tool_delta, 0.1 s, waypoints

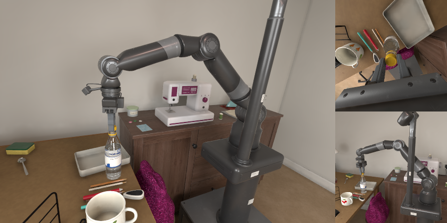R -194 284 626, -1 100 1, -17 -1 99, 30. Camera 516, 2 32 95, 100 -7 0

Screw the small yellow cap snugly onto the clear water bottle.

R500501505501500502470
